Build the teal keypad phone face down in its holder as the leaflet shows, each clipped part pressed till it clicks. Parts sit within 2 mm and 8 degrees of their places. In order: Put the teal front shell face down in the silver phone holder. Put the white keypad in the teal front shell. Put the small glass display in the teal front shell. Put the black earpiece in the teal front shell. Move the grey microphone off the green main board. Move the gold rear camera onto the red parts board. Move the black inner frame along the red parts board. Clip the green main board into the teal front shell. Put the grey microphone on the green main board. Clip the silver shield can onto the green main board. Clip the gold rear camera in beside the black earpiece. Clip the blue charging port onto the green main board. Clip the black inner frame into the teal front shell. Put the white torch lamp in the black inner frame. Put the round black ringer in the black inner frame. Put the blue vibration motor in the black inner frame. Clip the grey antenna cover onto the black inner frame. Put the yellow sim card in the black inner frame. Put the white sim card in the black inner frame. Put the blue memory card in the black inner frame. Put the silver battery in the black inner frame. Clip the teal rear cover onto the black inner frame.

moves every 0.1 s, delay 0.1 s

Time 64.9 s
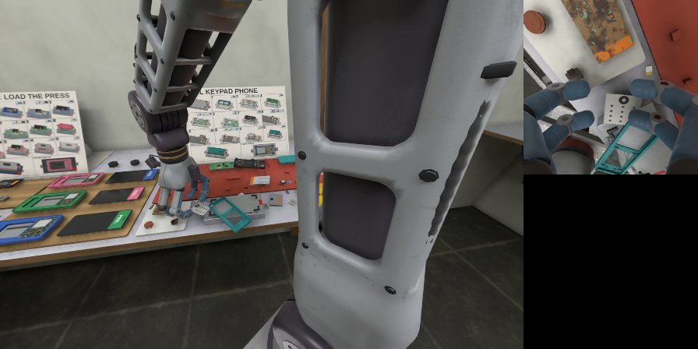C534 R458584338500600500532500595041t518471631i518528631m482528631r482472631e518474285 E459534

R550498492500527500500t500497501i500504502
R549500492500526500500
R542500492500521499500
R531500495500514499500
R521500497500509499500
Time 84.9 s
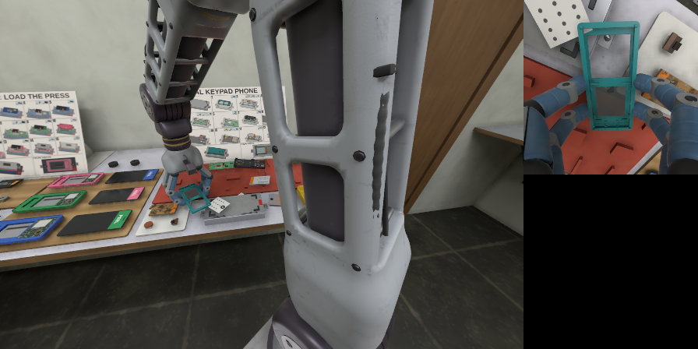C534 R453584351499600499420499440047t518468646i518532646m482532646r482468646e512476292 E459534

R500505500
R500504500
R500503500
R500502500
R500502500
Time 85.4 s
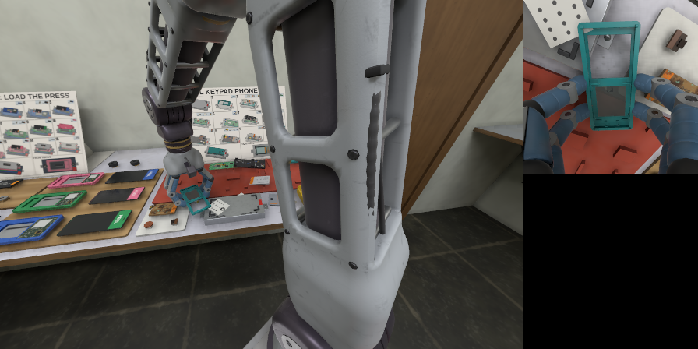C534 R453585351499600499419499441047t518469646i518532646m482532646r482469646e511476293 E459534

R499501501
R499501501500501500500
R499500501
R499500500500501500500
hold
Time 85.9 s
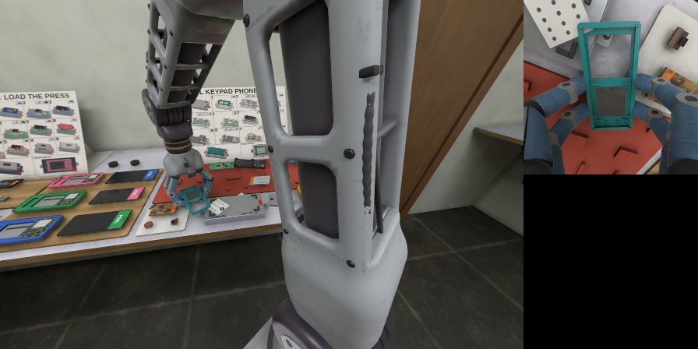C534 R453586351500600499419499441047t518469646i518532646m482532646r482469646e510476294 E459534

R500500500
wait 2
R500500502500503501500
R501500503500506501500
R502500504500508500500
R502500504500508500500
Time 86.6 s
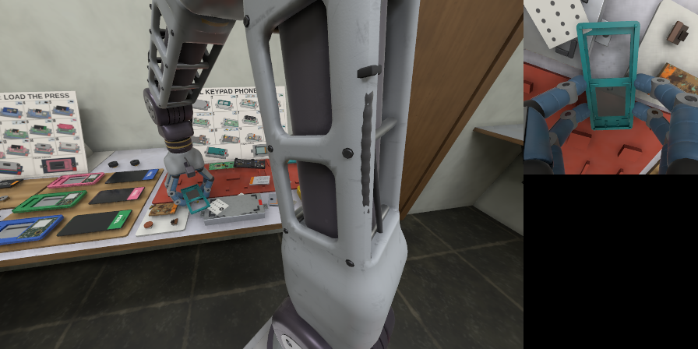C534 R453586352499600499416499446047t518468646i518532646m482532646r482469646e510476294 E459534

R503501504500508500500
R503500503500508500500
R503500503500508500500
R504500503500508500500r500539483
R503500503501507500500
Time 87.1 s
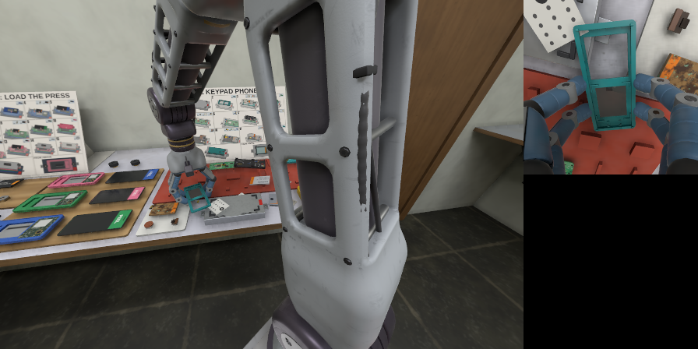C534 R455586354500600499410499456047t518468646i518532646m482534646r482471646e511476295 E459534

Rr500537485
hold
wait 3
R503500503500504500500
hold
hold
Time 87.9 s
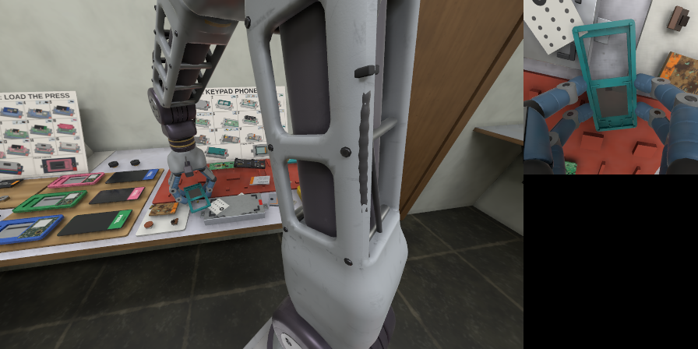C534 R455586354499600499410499457047t518469645i518532646m482535646r482472646e511476295 E459534

hold
hold
hold
hold
hold
hold
hold
Rt501528491r499535486
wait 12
R502499502502504501500
R502498502504504502500
R503498502505504503500
R503498502504504503500
R503498503501504504500
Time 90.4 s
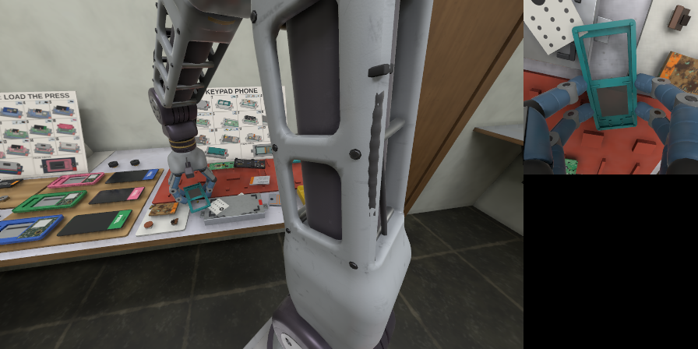C534 R455585354497600502410498457047t518469645i518532646m482536647r482472646e512476293 E459534

R503498503497504504500
R503499504494504503500
R502500504493503502500i499458483m499454480r499534486
R502501503495503499500
R501501503497504495500i499457482m499454480r499534486
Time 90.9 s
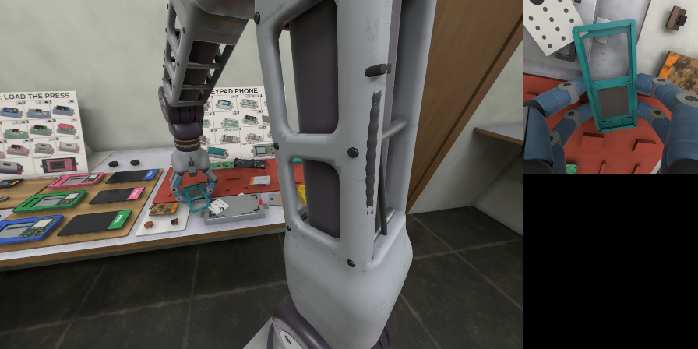C534 R455586354493600496410492458047t518470645i518533646m482536647r482473646e512476294 E459534

R500502501499503493500t500513496i500483494m500483495r500517493
R499503500501501492500t500486507i500522511m500518510r500482508
R499501499502500494500i500523511m500519510
Ri500521507
R500500500i500509502m500508502
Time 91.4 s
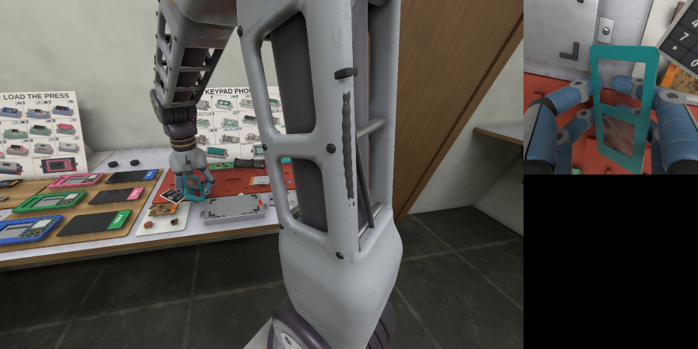C534 R455587354503600495408501460017t519481645i518515645m482515645r482484645e509477297 E459534

R500500500
hold
hold
hold
hold
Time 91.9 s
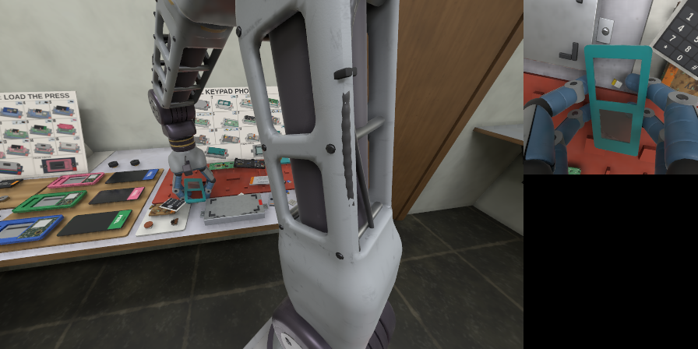C534 R455587354503600496408501460031t519477646i518524647m482523647r482477646e509477297 E459534

hold
hold
hold
hold
R500499500
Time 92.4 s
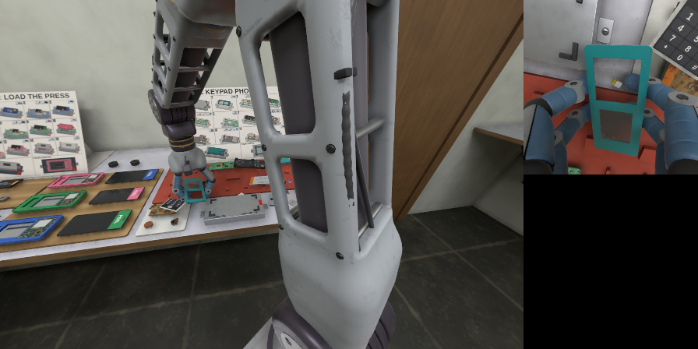C534 R455587354503600496408501460031t519477646i518524647m482523647r482477646e509477297 E459534

R500497501500502500500
R501497502500505500500
R502497504500507500500
R502497505500509500500
R502497506500511500500
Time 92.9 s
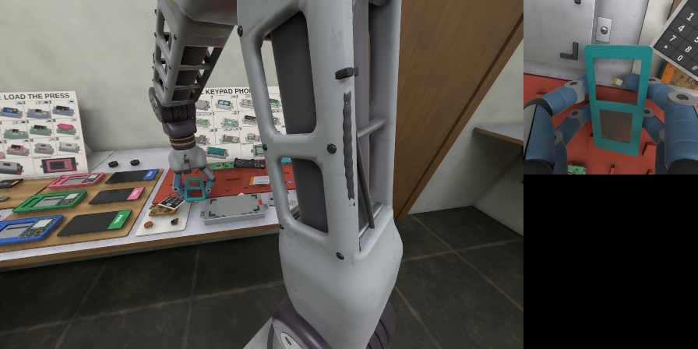C534 R456586355503600496406501466031t519477646i518524647m482523647r482477646e509477297 E459534

R502498506500512500500
R503499506501513500500
R503499507501514500500
R503499507500515500500
R503499508500516500500
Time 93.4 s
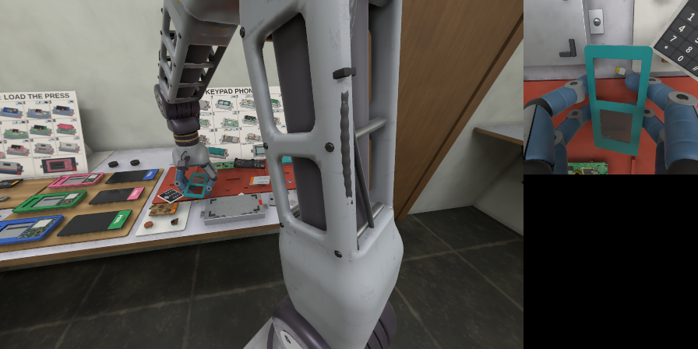C534 R457585358502600496401501486031t519477646i518524647m482523647r482477646e509477298 E459534

R503500508500517500500
R503500508501517500500
R503501508501517500500
R504500509501518500500
R504500509500519500500
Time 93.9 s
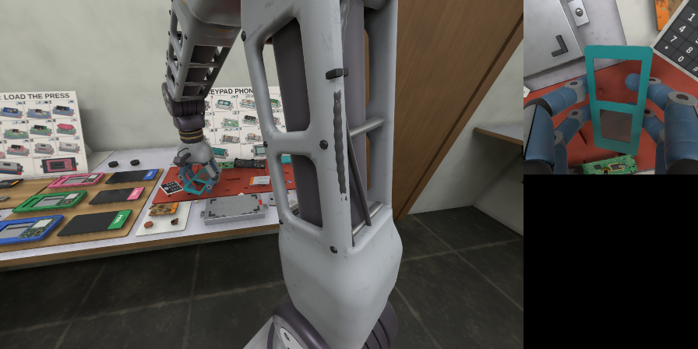C534 R458584362501600496401501515031t519477646i518524647m482523647r482477646e509478299 E459534

R504500509500519500500
R504500509500518500500
R504500509500519500500
R504500509501519500500
R503500509501519500500
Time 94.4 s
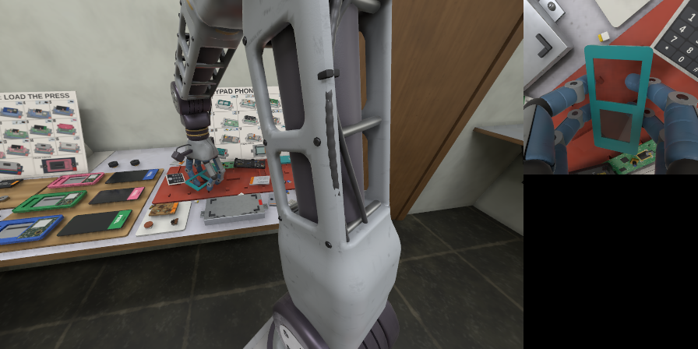C534 R460584367499600496412501547031t519477646i518524647m482523647r482477646e510478302 E459534

R503500509501518500500
R503500509500518500500
R504500508500518500500
R504500508500517500500
R503500507501517500500
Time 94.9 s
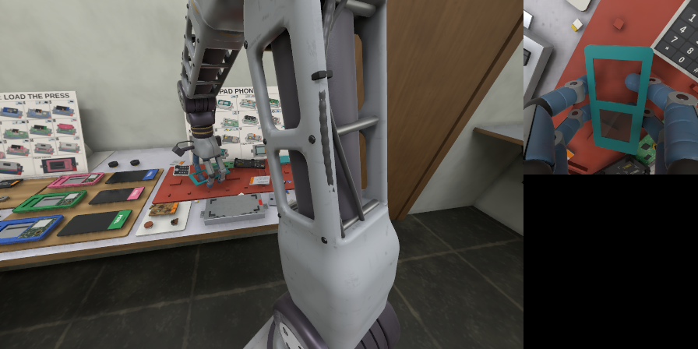C534 R462584371498600497431501573031t519477646i518524647m482523647r482477646e510479304 E459534

R503501507501516499500
R503500507500515499500
R503500507500514500500
R503500507500513500500
R503501506501512500500
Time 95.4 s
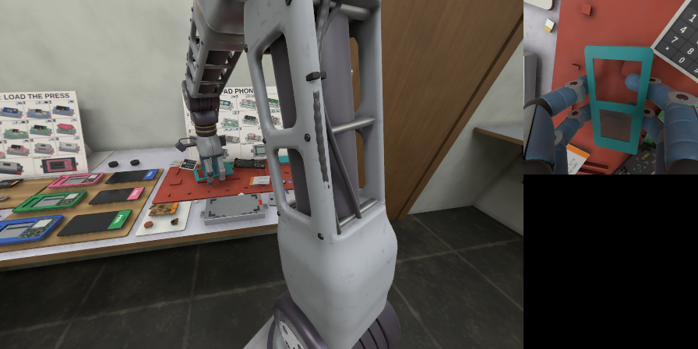C534 R464585375498600498454501589031t519477646i518524647m482523647r482477646e509479305 E459534

R502502506501512500500
R502502504500510500500
R501504504500508500500
R501504503500505500500
R501504501500503500500
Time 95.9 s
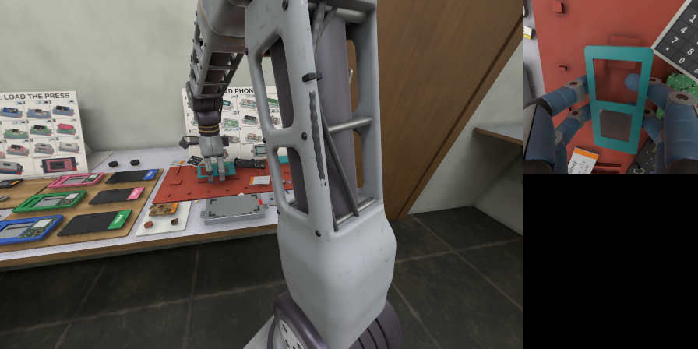C534 R465586378498600499471501596031t519477646i518524647m482523647r482477646e509480307 E459534

R500504500
R500504500
R500503500
hold
hold
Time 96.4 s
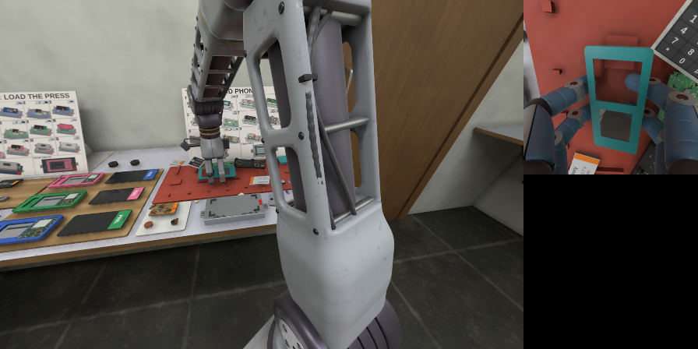C534 R465588378498600499474501596031t519477646i518524647m482523647r482477646e509480308 E459534

hold
hold
hold
Rt500498500i500502500m500502500r500498500
hold
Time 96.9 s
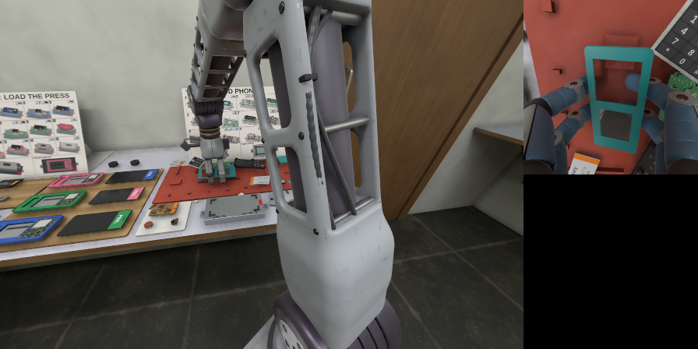C534 R465588378498600499474501596031t519477646i518524647m482523647r482477646e509480308 E459534

Rt500497500i500503500m500503500r500497500
Rt500497500m500503500r500497500
hold
hold
Rt500498500i500503500m500503500r500498500
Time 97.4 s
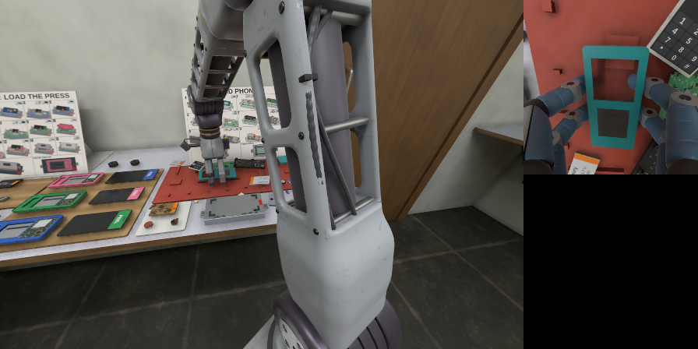C534 R465588378498600499474501596038t519473646i518527647m482527647r482473646e509480308 E459534

Rr500498500
Rt500497500i500503500m500503500r500497500
Ri500502500m500503500
Rm500502500r500498500
hold
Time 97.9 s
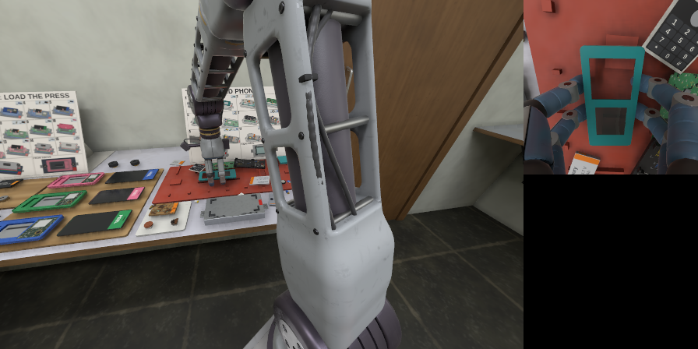C534 R465588378498600499474501596045t519469646i518530647m482530646r482470646e509480308 E459534

hold
hold
hold
R500499501
R499499502t500499500i500502500m500502500r500499500
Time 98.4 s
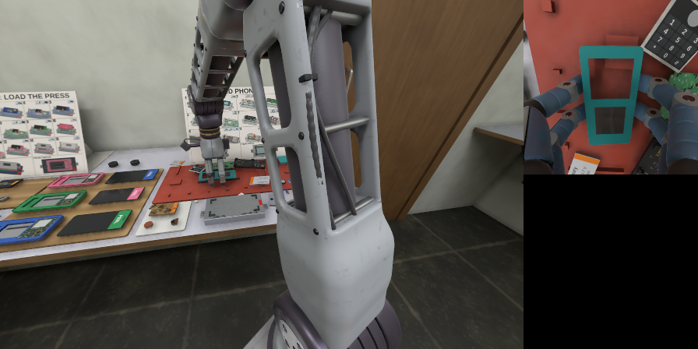C534 R465588378498600499474501596046t519469646i518531647m482531646r482469646e509480308 E459534

R499500503500501500500
Rt500498500m500502500r500498500
R500500501t500497500i500503500m500503500r500497500
Ri500502500m500502500
hold
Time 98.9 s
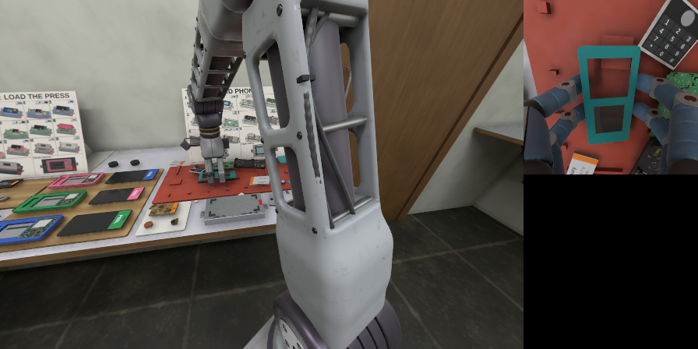C534 R464587379498600499474501597050t519467646i518533647m482533646r482467646e508480309 E459534

Rt500498500i500502500m500502500r500498500
Ri500503500m500503500r500497500
Ri500502500m500502500r500498500
hold
Rt500498500i500502500m500502500r500498500
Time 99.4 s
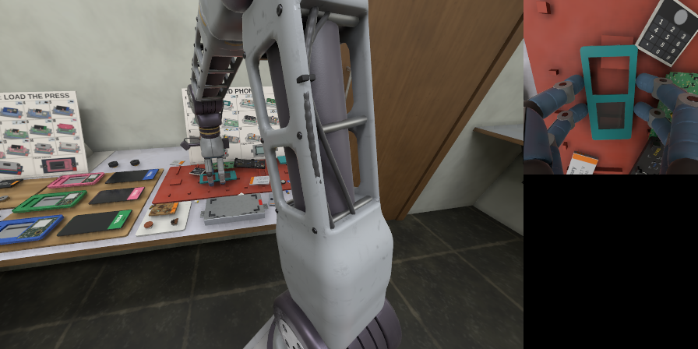C534 R464587379498600499474501597055t519464646i518536647m482536646r482464646e509480309 E459534

Rt500497500i500503500m500503500r500497500
hold
hold
Rt500498500i500502500m500502500r500498500
Rt500498500i500502500m500502500r500498500
Ri500502500m500502500r500498500
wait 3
R501500498t500502500i500498500m500498500r500502500
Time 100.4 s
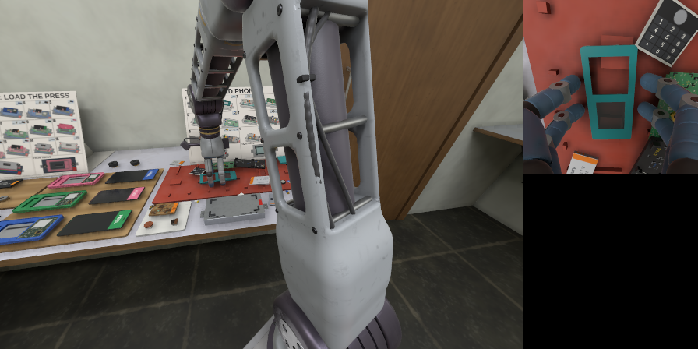C534 R464587379498600499474501597064t519460646i518540647m482540646r482460646e509480309 E459534

R502500496t500505500i500492499m500492500r500508500
R502500494t500501500i500498500m500498500r500502500
R501500493
R501499495
hold
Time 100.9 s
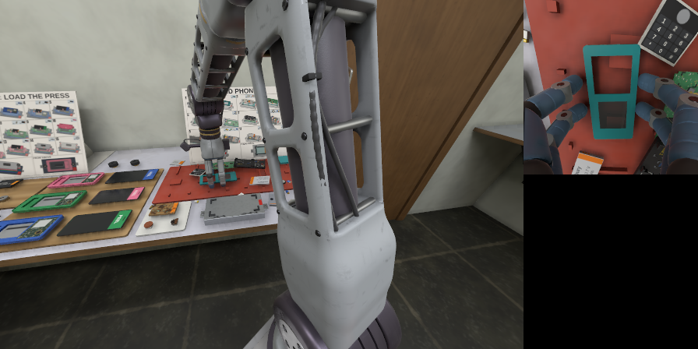C534 R465587376498600499475501597060t519462646i518537647m482537646r482463646e509480307 E459534

R501499501500500503500i500501500
R502498503499499506500
R505496503498499510500
R507496503496500514500
R509496502496500517500
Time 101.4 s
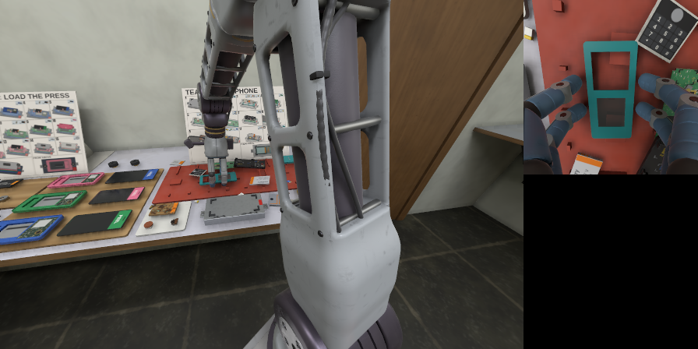C534 R466586377488599497473500596061t519461646i518538647m482538646r482462646e512479306 E459534

R510498503495500518500
R510498502495500518500
R509499503495500519500
R509499502495500519500
R510499503495501518500
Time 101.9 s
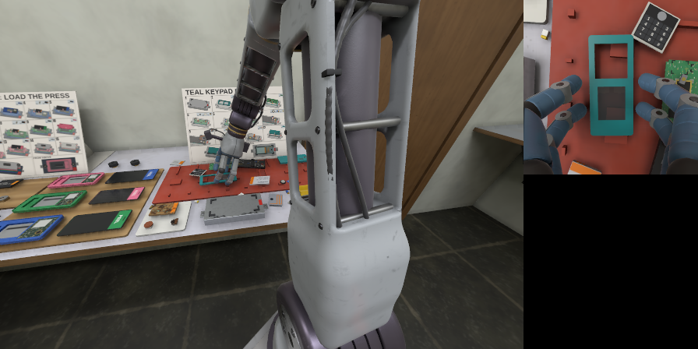C534 R470585378458590489473500596061t519461646i518538647m482538646r482462646e518479308 E459534

R510499503495500518500
R510500502495500518500
R509501502496500517500
R508501502497500514500
R505501502498500510500
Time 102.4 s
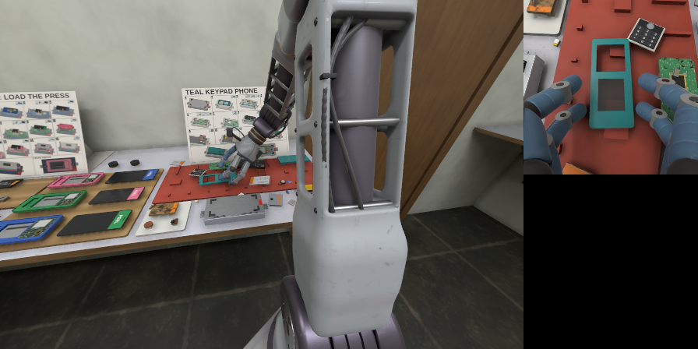C534 R474584379433572483474499597061t519461646i518538647m482538646r482462646e524481315 E459534

R503501501498500507500
R502501500
hold
hold
R500500500
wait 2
R500501500
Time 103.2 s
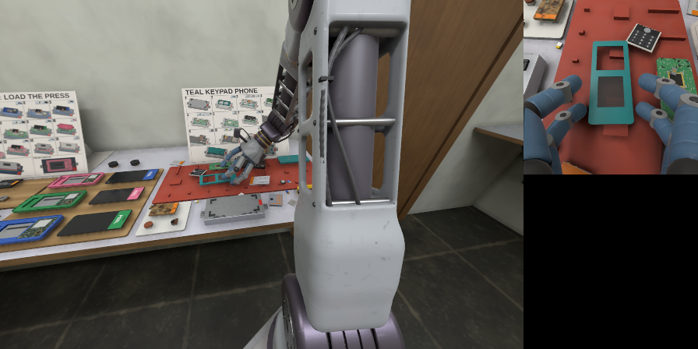C534 R475584379427566481474499597061t519461646i518538647m482538646r482462646e526483319 E459534

hold
hold
R500501500t500502500i500498500m500498500r500502500
Rt500505500i500495500m500495500r500505500
hold
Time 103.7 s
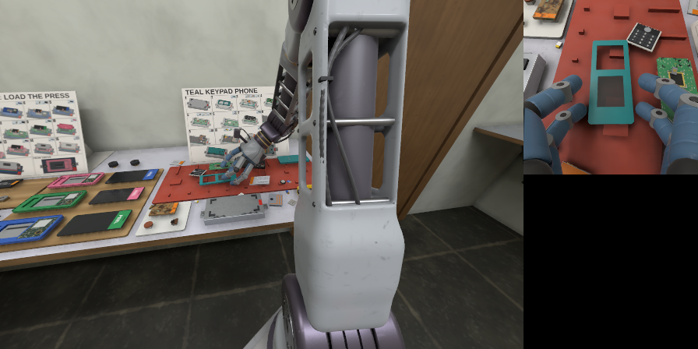C534 R475584379427566481474499597059t519462646i518538647m482537646r482463646e526483319 E459534

Rt500505500i500495500m500496500r500505500
Rt500502500m500497500
Rt500505499i500492498m500492499r500509499
Rt500508498i500488497m500487497r500514497
Ri500489497m500486497r500514497
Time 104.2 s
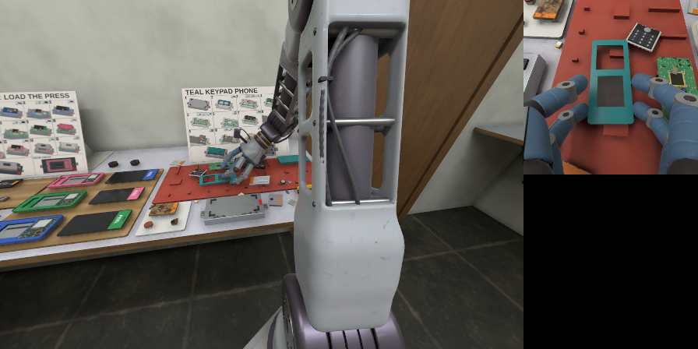C534 R475584379427566481474499597043t519470646i518529646m482533646r482466646e526483320 E459534

Rt500497501i500505501m500499500r500502500
hold
Rr500502501
Ri500504501m500498500r500503500
Rr500503500
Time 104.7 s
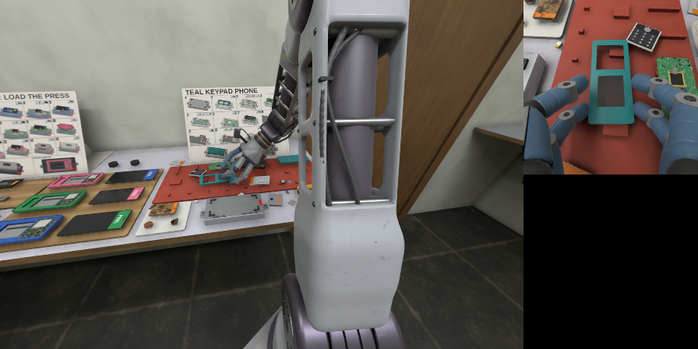C534 R475584380427566481474499597046t519469646i518531646m482534647r482467647e526483320 E459534

Rm500497500r500504500
Rm500496500
R499499500
R499497500m500495500r500504500
R499495500
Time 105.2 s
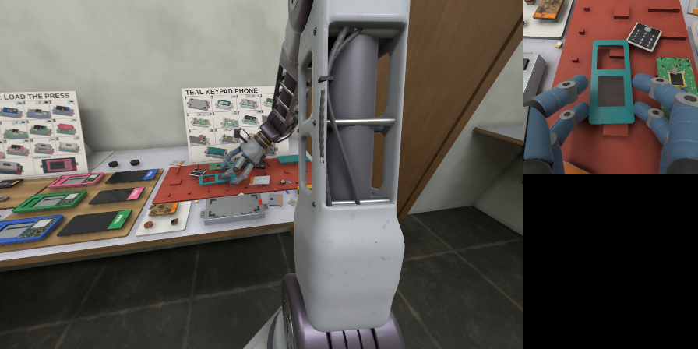C534 R475584379427566481474499597047t519468646i518532647m482534647r482467647e526483319 E459534

R500493499500500499500m500495499
R499492499501500498500m500495499r500505499
R499491499501500498500m500494499
R499494499r500506499
R500497500500500499500
